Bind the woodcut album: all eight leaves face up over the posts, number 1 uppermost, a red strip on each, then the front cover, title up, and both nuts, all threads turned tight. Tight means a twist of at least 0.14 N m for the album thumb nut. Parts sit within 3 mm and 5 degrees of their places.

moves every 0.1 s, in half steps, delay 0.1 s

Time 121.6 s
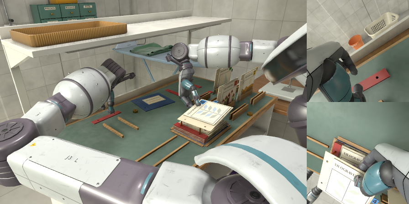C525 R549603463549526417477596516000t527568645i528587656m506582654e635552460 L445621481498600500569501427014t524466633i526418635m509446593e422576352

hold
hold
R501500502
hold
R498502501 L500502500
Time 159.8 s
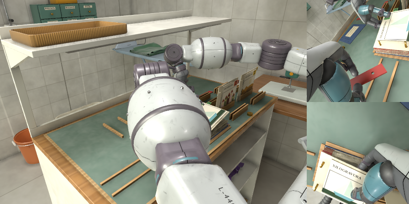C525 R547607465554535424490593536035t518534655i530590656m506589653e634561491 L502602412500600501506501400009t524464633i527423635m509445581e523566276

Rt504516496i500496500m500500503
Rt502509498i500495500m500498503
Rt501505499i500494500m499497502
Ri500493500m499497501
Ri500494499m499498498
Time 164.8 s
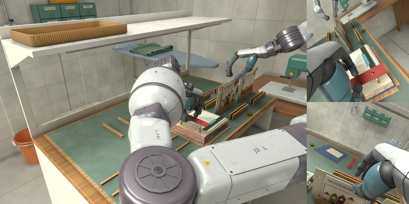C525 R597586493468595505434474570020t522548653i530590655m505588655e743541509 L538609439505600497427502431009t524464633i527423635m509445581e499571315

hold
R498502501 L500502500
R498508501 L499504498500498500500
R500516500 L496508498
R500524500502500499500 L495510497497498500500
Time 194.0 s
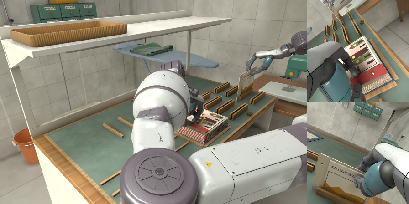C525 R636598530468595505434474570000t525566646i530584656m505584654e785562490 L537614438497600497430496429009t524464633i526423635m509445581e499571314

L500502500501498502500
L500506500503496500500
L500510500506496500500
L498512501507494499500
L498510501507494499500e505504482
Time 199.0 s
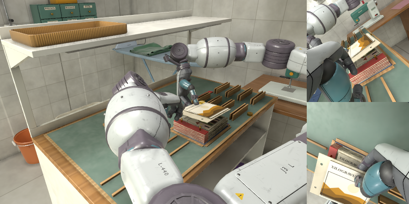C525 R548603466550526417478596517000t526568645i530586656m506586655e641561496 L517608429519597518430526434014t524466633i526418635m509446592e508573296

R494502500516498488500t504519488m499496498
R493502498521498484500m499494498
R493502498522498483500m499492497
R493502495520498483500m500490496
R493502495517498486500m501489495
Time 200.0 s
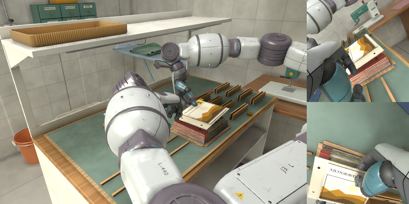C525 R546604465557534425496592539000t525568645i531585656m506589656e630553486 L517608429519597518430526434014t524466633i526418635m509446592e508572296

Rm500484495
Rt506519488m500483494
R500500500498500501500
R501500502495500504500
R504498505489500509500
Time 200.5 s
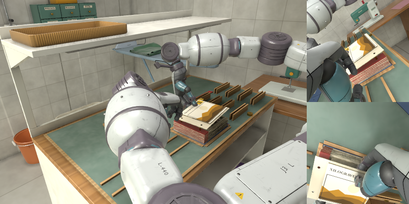C525 R546604465557534425495592538000t526568645i531585656m506587656e631553487 L517608429519597518430526434014t524466633i526418635m509446592e508572296

R508496506486500515500
R508494506485500516500
R510494505486500515500
R507496502488500511500
R506498500492502507500
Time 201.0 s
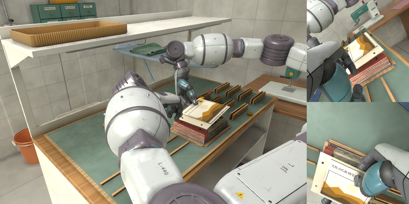C525 R548603466554532422484595528000t527568645i531586656m506583655e637556493 L517608429519597518430526434014t524466633i526418635m509446592e508572296

hold
hold
hold
hold
R500500500e497524503
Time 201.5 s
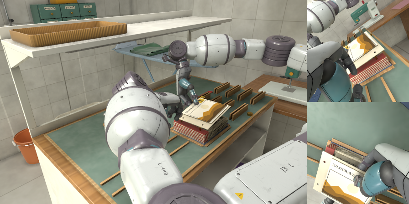C525 R549603466552531420481595525000t528567645i530586656m506582654e640558495 L517608429519597518430526434014t524466633i526418635m509446592e508572296

Re495540504
Re498550504
hold
R500500500e497520500
hold
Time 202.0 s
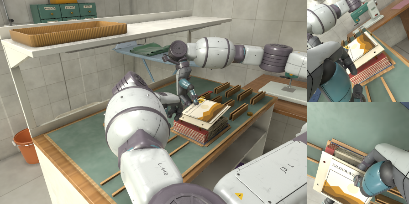C525 R548603466552531420481595525000t528567645i530586656m506582654e639566496 L517608429519597518430526434014t524466633i526418635m509446592e508573296

hold
hold
hold
Re502494499
R500502500500500503500e508488503
R498502501501502504500e510482505
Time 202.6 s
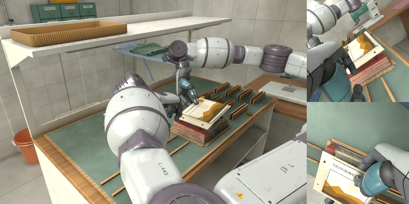C525 R548603466552531420481595525000t528567645i530586656m506582654e639566496 L517608429519597518430526434014t524466633i526418635m509446592e508572296

R497504500504504502500e508482503
R496504498509504498500e497480497
R495506497510502494500
R495502497509500495500
R497502497506500495500
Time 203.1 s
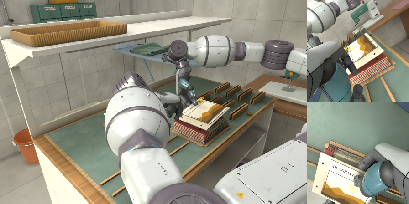C525 R548604466551535421482594530000t528567645i531586656m506583655e640562495 L517608429519597518430526434014t524466633i526418635m509446592e508572296

R499502498
hold
hold
hold
R501500502498500501500
R503500503495500504500
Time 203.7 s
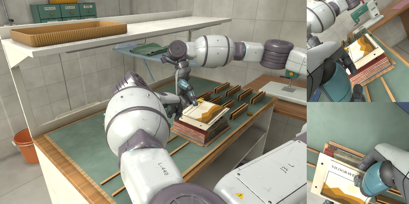C525 R547604465551536422482593531000t527567645i531586656m506583655e639561495 L517608429519597518430526434014t524466633i526418635m509446592e508572296

R504498505491500508500
R507498505488500513500e528516520
R510496505485502516500e535506525
R508496503485502516500e535496522
R507494502489500512500t502520488m500504501e526494514
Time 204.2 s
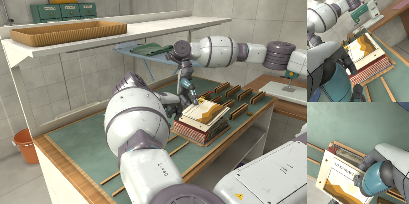C525 R549604466547533418473594522000t529567645i530587656m506580654e644564499 L517608429519597518430526434014t524466633i526418635m509446592e508573296

R506496500492500507500t500520488m499508502
Rt499519488m499511502
R500500500t499518488m499507501
Rm499501499
Rm500494498
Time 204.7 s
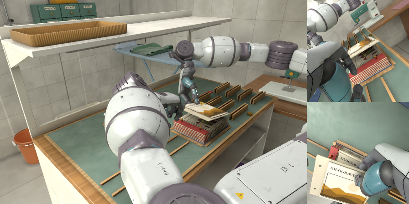C525 R550603466546531417469593518000t525570644i531587656m505590656e648564501 L517608429519597518430526434014t524466633i526418635m509446592e508572296

hold
R498502501502500499500
R497500500503500495500
R496500498508502488500
R495500497513502481500
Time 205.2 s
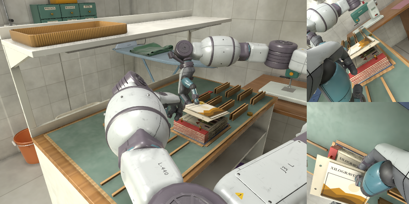C525 R549603466546531417471594519000t525569644i530587656m505589655e647563500 L517608429519597518430526434014t524466633i526418635m509446592e508572296

R492500497517500477500
R490500495519500476500
R490500495517500477500e457470463
R495500497515500481500
R496500498511500485500
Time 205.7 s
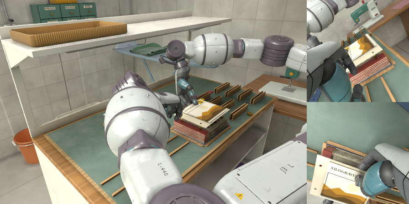C525 R547603465552534422492593535000t525570644i530587656m505589655e635556491 L517608429519597518430526434014t524466633i526418635m509446592e508573296

R497500500508500491500
hold
hold
hold
R499500498502498499500
R499500498505498496500
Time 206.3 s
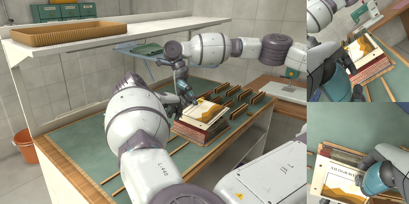C525 R547603466554534423496592538000t525570644i530587656m505589655e633555489 L517608429519597518430526434014t524466633i526418635m509446592e508573296

R499500496506500495500
R499500496508500493500
R497500497508500493500
R497500497506500495500
hold
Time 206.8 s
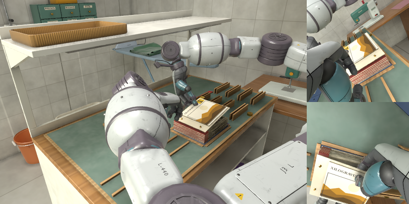C525 R547603465556536425500590543000t525569644i530587656m505589655e630554487 L517608429519597518430526434014t524466633i526418635m509446592e508573296

R500502500
hold
hold
L503502503
L507504508
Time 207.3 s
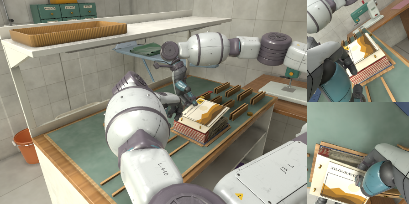C525 R547604465556536425501590544000t525570644i530587656m505589655e630553486 L517608429519597518430526434014t524466633i526418635m509446592e508573296

L513506512
L519510515
L523512520
L527514524
L527514524
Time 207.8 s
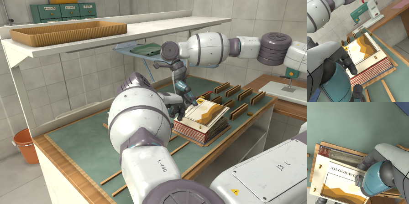C525 R547604465556536425501590544000t525570644i530587656m505589655e630553486 L521610432519597518430526434014t524466633i526418635m509446592e507572298

L525514523
L520512520502500499500
L517512517
L512512511
L509510508
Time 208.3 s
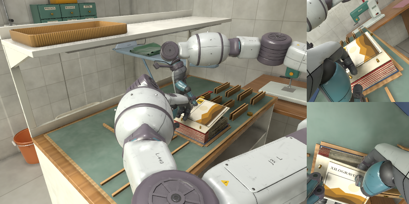C525 R546604465556536425501590544000t525570644i530587656m505589655e630553486 L528614438519596518430526434014t524466633i526418635m509446592e504572303

L504506505
L503504503
hold
hold
hold
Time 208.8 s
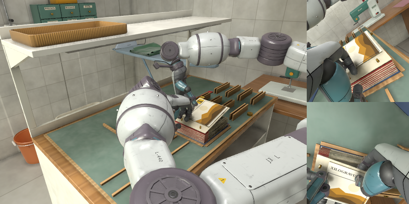C525 R546604465556536425501590544000t525570644i530587656m505589655e630553486 L528615439519596518430526434014t524466633i526418635m509446592e504572303

Rt496473510i499508498m502499498
Rt495464512i498508499m502498498
Rt496463511i498508498m503498497
Rt498480504i500503499m501499499
Rt500503499i501497500
Rt501513498m498501503
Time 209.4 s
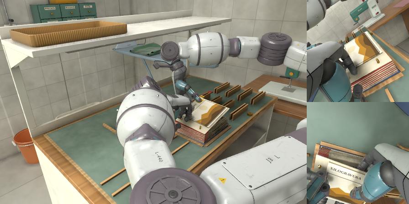C525 R547603465556536425501590544036t521534656i528594654m508587653e630553486 L529615439519596518430526434014t524466633i526418635m509446592e504572303

Rt501514498i501497501m496501504
Rm495500503
Rt500504499i500499500m496499501
Rt500502499m499498499
Rm502499497
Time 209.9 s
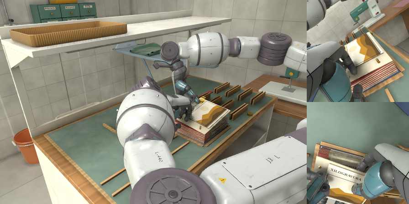C525 R547604465556536425501590544021t522548654i530590655m503589657e630553486 L528615439519596518430526434014t524466633i526418635m509446592e504572303

Rm505501497
Rm505503497
Rm505502497
Rm504499498
Rm501497501
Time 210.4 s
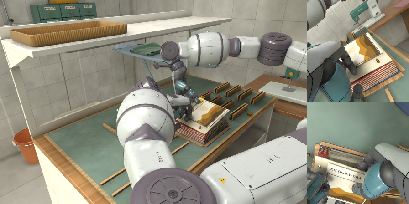C525 R547603465556536425501590544021t522549653i530590655m509591652e630553486 L529615439519596518430526434014t524466633i526418635m509446592e504572303

Rm497494503
R497500503500502500500m495491502
R494500508500504500500m496491502
R488500516500506500500m496495501
R480500523500508500500m496502501e484502485
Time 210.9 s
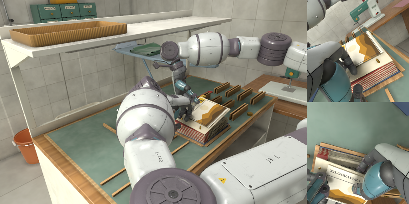C525 R546603466555536425502590544017t522549653i530590655m505583655e629554486 L528615439519596518430526434014t524466633i526418635m509446592e504572303

R473500529500512500500m498509499e477500477
R471500533498514501500m502509498e476500476 Li500499501
R474506534498516504500m505509498e484514488
R481514533499514508500m505507497e500526506
R489520530503508513500m505501498
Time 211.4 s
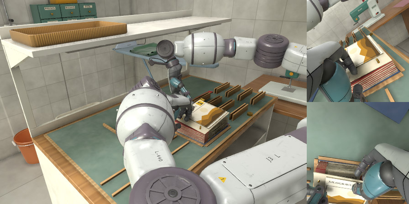C525 R539604473546536419505590543021t522549653i530590655m505591654e624555481 L528615439519596518430526434014t524466633i526418635m509446592e504572303

R498524528507500517500t499499500m501496500
R504528526511490522500m499494502
R510530523514482525500m497496502 L500496497
R511524525517478525500m498498501 L497490497
R512520526518476527500e550494539 L497480497
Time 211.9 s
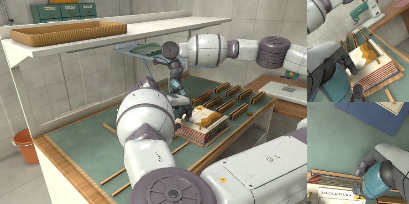C525 R538611480542549423489587549021t521548653i530590655m507589654e631557488 L528615439519596518430527434014t524466633i526417636m509446592e504572303

R517514525518476527500e557506543 L497470500500498500500
R524510524518478527500 L500464506498494501500
R533500519517478525500 L507466523497488500500
R543488510517478525500 L518472542496480498500
R557472495517478525500 L530480562494472500500
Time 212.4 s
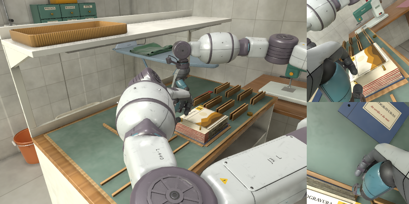C525 R545615488542571444456570556021t521548653i530590655m506589655e651554502 L529607442518597518434526429014t524466633i526417636m509446592e503571305

R569456488517478525500e608460544 L538488573496466501500
R579446481515478524500e612456537 L541494581496464501500
R585446479515478524500e616460532 L543498582496464501500
R585454482515478524500e620470528 L541500584496464501500
R586470486515478524500e613486523 L543504582496462501500
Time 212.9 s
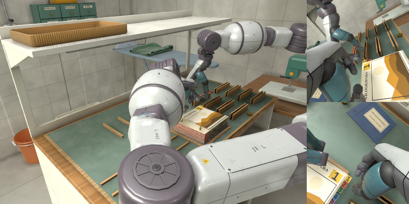C525 R564604485533588466430547554021t521548653i530590655m506589655e681544511 L538605462513598517459520411014t524466633i526417636m509446592e496572323

R583478494515478524500e615494519 L541506584496462501500
R584488499515476524500 L544508584496462501500
R588494500515476524500 L543508585496462501500e484490612
R594500501514478522500 L541508584496464501500
R601500500513480521500e636526498 L541508584494464502500
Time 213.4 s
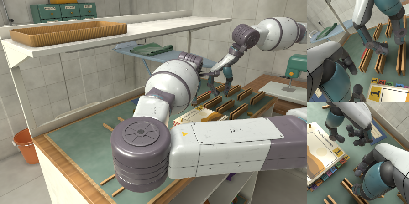C525 R586601484517598486412521542021t521548653i530590655m506589655e714547515 L549607484507599514492515401014t524466633i526417636m509446592e492570350

R605500493511482519500e637520486 L541512584493462501500
R608498480510486515500 L541510584494462502500
R607498470508488512500 L541510584494462502500
R596500467504490507500 L541510584494462502500e528486638
R579502468502494506500 L541512584494464502500e536486636
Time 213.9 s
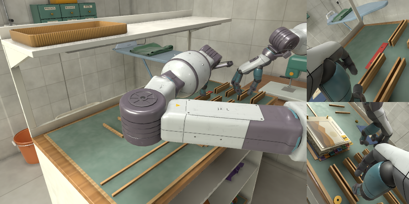C525 R611600481504600498405504531021t521548653i530590655m506589655e743551511 L558609503504599510522509403014t524466633i526417636m509446592e493569378

R556502475501496502500 L540512585494464502500e544486632
R534504484500498500500 L540514585493462501500e552490632
R513502494 L540512585494462502500e558488624
L539516581494464502500e564496619
R498498501 L535520570494468502500e560496599
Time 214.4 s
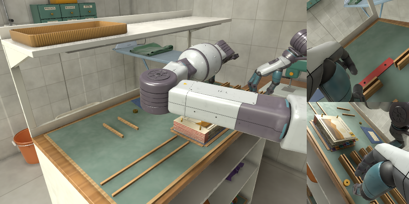C525 R624601475500600500404501528021t521548653i530590655m506589655e758553506 L570612527500600505555504417014t524466633i526417636m509446592e509565418

L527534556494474502500
L517534538498484501500
L509542519498492501500
L501532507
L500522500
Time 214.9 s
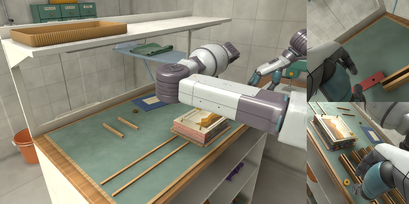C525 R624601475501600499404501528021t521548653i530590655m506589655e757554506 L575619538499600501568501427014t524466633i526417636m509446592e517568430

hold
hold
hold
L500500500
Lt500502500i500499500
L496496495499500498500t500505500i499495500
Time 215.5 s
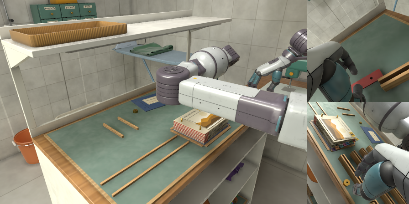C525 R624601475501600499404501528021t521548653i530590655m506589655e758554506 L575622538499600501568502427014t524466633i526417636m509446592e517570430

L492490488496500495500t500508500i499492499
L487482476493498492500t500510503i498490502
L481476466488500489500t496511509i497489508e483486478
L476470457484500488500t496511514i497490514e479482470
L473464451481500485500t498510515i498493516e477482464
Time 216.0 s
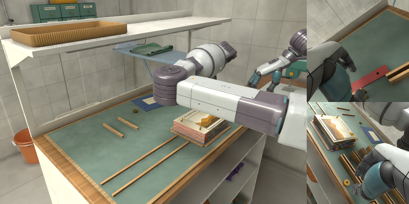C525 R624601475501600499404501528021t521548653i530590655m506589655e758554506 L572618532505600495569493428034t522479639i523404641m509446592e514568427

L472460450483500483500t501508511i499496510e476480460
L471464448481500485500i500495505e477486462
L475468453483500486500t502502502
L477478459483500486500t502501501
L482498470488500489500
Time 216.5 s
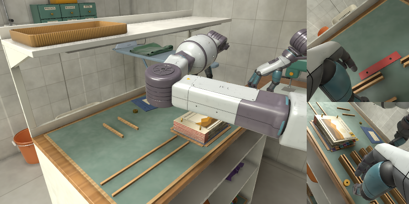C525 R624601475501600499404501528021t521548653i530590655m506589655e758554506 L566609518518596480566473430048t523488653i522395654m509446592e508564417

L489512481492500494500t499501500
L494526490495500497500t498501500
L497528497
L500524500
L500514500
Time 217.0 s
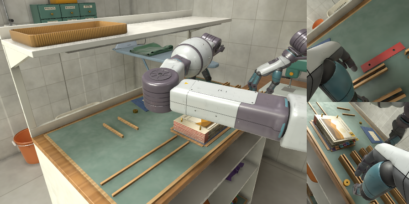C525 R624601475501600499404501528021t521548653i530590655m506589655e758554506 L564613514523594474565466432049t522490653i522394655m509446592e506567413

L500508500
hold
hold
hold
L500504500
L500508500
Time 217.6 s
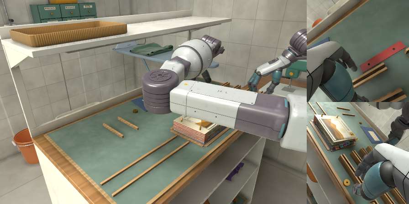C525 R624601475501600499404501528021t521548653i530590655m506589655e758554506 L564615514523594475565466432050t522490653i522394655m509446592e506568413

L502516499
L502520499
L500518500
L501514502
L504510505
